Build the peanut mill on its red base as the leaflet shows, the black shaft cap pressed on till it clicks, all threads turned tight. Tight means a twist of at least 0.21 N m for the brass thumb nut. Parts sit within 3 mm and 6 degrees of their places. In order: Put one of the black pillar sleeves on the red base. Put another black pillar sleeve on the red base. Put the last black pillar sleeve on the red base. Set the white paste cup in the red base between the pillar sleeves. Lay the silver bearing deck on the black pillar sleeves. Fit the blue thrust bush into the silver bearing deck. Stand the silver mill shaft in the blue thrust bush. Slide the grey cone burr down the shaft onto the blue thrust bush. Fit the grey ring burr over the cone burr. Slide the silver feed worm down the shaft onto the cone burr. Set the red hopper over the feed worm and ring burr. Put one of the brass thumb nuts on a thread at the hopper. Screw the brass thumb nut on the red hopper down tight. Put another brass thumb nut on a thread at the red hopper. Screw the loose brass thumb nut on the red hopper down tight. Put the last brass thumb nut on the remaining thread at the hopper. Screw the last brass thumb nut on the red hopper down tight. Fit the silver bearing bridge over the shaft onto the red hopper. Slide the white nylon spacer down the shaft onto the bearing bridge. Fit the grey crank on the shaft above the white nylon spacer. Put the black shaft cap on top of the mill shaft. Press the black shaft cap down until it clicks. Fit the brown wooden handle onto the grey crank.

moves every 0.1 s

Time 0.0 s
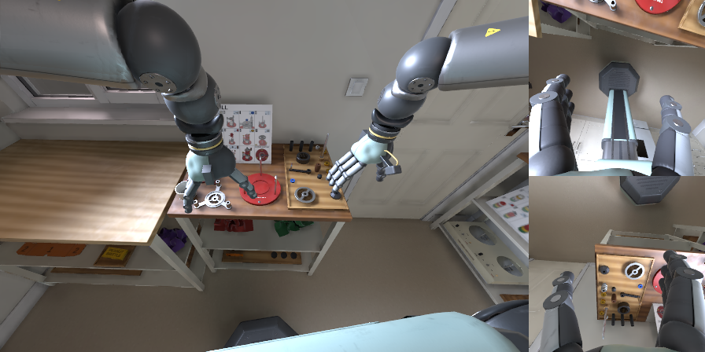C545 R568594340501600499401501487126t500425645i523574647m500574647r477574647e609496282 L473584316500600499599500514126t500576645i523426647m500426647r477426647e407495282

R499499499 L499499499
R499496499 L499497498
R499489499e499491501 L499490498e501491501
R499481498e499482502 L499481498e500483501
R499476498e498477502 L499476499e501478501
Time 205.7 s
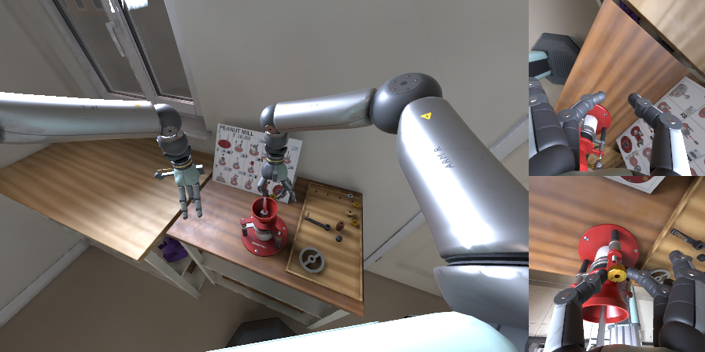C545 R508634356499597475600501498024t500479645i523580644m500520646r477580644e560533326 L436629354500600500483500599033t500526645i523398629m500476647r477398629e398525296

L501499499
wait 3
R499502502
R497505505499500500500
R498507503
R500507500
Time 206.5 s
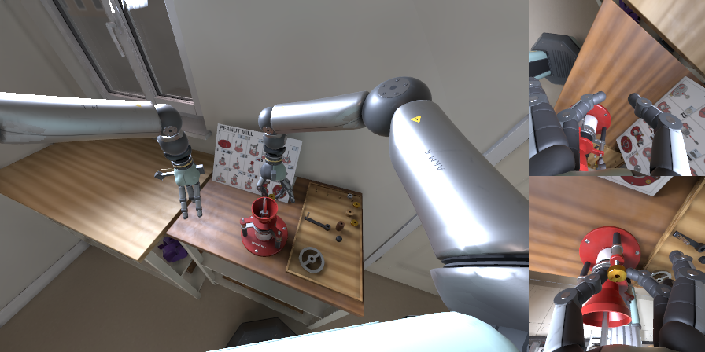C545 R507636357499597474600501498024t500479645i523580644m500520646r477580644e557535326 L436629354500600500483500599033t500526645i523398629m500476647r477398629e398525296

R501507499
R501507498
R501504498
hold
Rm500491497
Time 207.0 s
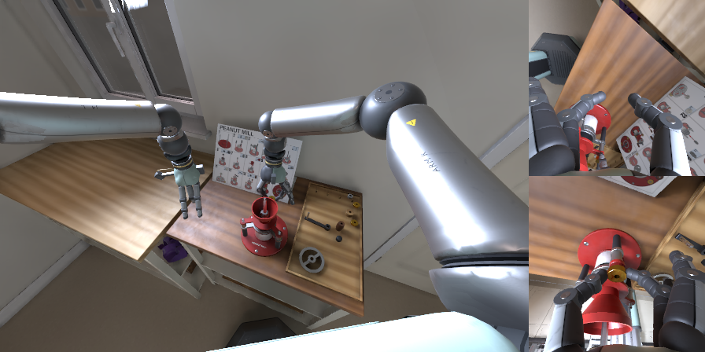C545 R507639357499597474600501498024t500478645i523580644m500520646r477580644e557536327 L436629354500600500483500599033t500526645i523398629m500476647r477398629e398525296

Rm500492498
R501500499500501500500
R501500499500507500500
R501500499500514500500m500491497
R502500499500516500500t500507498i500499501m500489497r500499500
R502500499500517500500t500509498i500498501m500487496r500499501
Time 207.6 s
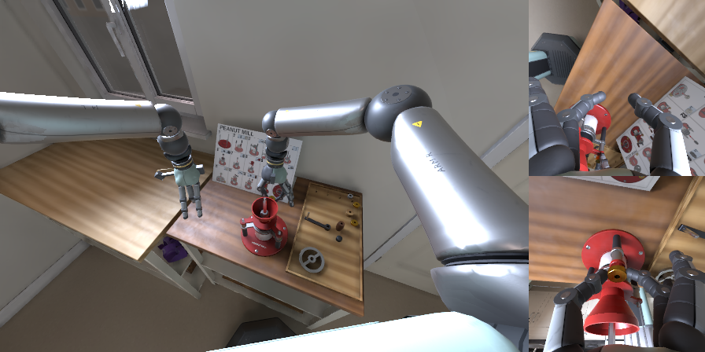C545 R507639358495597475598500482024t500478645i523580644m500520646r477580644e561538327 L436629354500600500483500599033t500526645i523398629m500476647r477398629e398525296

R501499499500517500500t500510497m500485495
R501500499500516500500t500508497m500488496
R501500499500510501500t500502499i500501500m500496499
Rt500499500i500502499m500501500r500500499
Rt500499500
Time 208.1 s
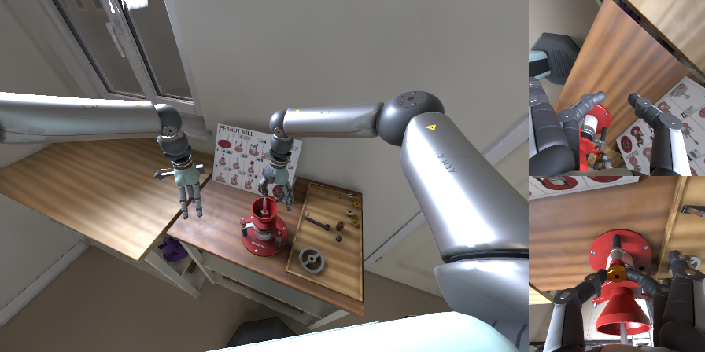C545 R507639358489597476592501461025t500478645i523579645m500520646r477579645e567540327 L435629354500600500483500599033t500526645i523398629m500476647r477398629e398525296

Rt500499500m500501500
Rt500499500m500501500
Rt500496500m500503500
Rm500503500
Ri500503499r500503499
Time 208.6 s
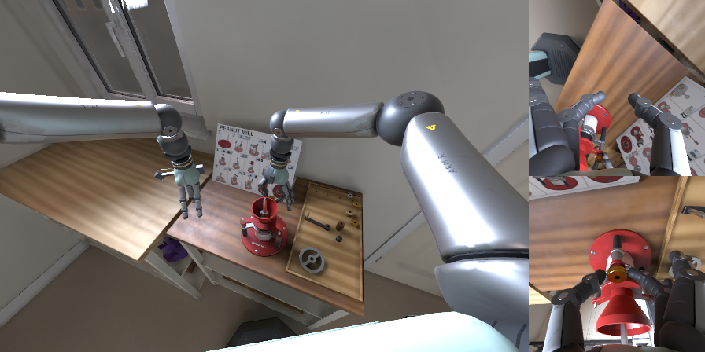C545 R507639357489597476592501461032t500474645i523580644m500524646r477579644e567540327 L436629354500600500483500599033t500526645i523398629m500476647r477398629e398525296

Rt500498500i500512493r500510495
Ri500514492m500501500r500517490
Rt500499500i500516489
Ri500512491m500501500r500511492
Ri500508493r500508494
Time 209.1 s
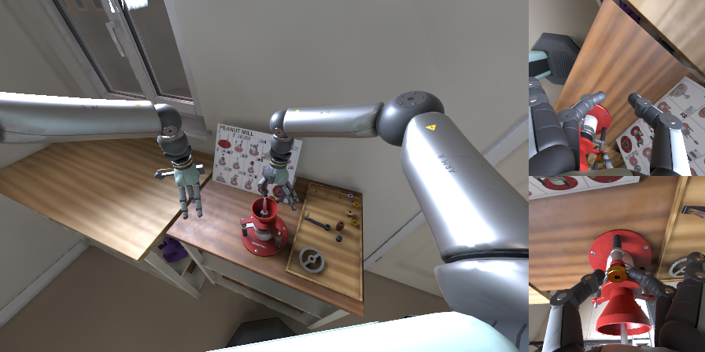C545 R507639358489597476592501461035t500473645i523598633m500525646r477596634e567540327 L436629354500600500483500599033t500526645i523398629m500476647r477398629e398525296

Ri500505496
R500499497t500501500i500503497m500499500r500505496
R497498487501498499500t500503499i500501499m500496499r500502498
R495497479501496498500t500501500i500499500m500499500r500502498
R503497481t500503499m500496499r500501500
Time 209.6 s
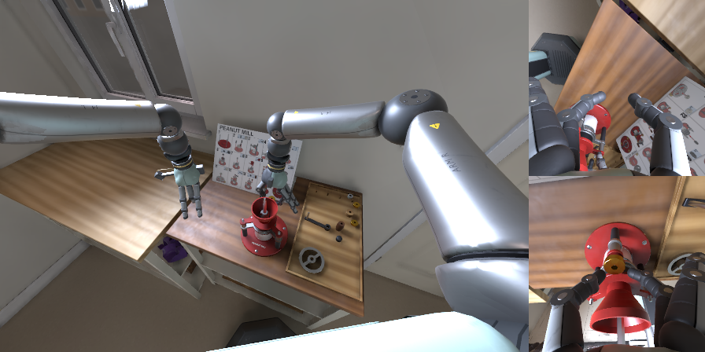C545 R506638352492597477593500464032t500474645i523598633m500524646r477602629e568539327 L436629354500600500483500599033t500526645i523398629m500476647r477398629e398525296

R512498490t500500501i500502498m500501501r500501499
R513499506i500502498
R509500519i500505496
R511500525
R514501526t500505499
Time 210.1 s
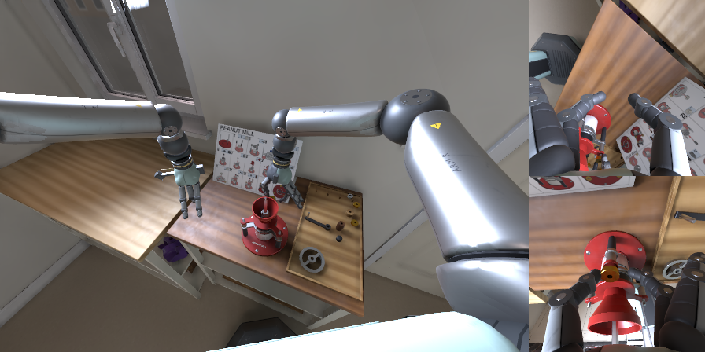C545 R511638359491597477594500465038t500468646i523600631m500524647r477602629e569539327 L436629354500600500483500599033t500526645i523398629m500476647r477398629e399525296

R497501521t500507498
R476499513i500502498
R474498496t500502499r500500501
R484499480
R489499473t500499500i500502498
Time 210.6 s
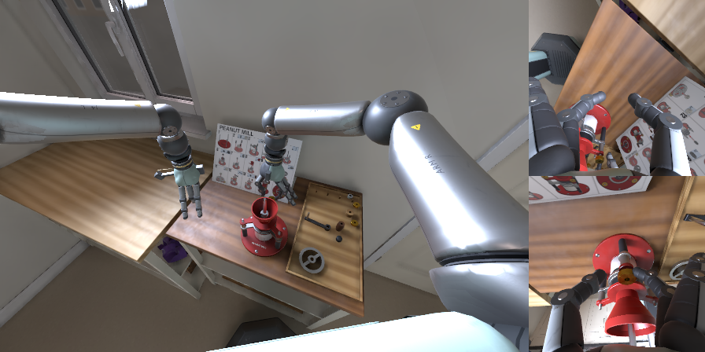C546 R504638359492597477593499464041t500474645i523600631m500533648r477603629e560540327 L436629353500600500483500599033t500526645i523398629m500476647r477398629e398525295

R488499471i500503497m500493499
R507499476m500488498
R527500484m500491498
R525500501m500498499
R514500518m500501500
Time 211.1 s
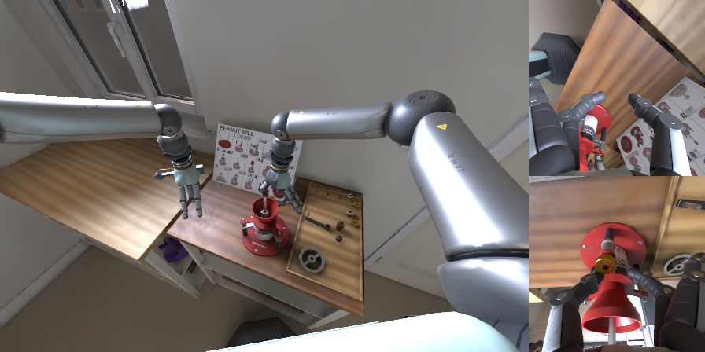C545 R509638353491597477594500465034t500471645i523601631m500523646r477602630e571540327 L435629354500600500483500599033t500526645i523398629m500476647r477398629e398525296

R511500525t500501500
R513500525t500506499
R495500520t500508499
R475499513
R475499496t500502500
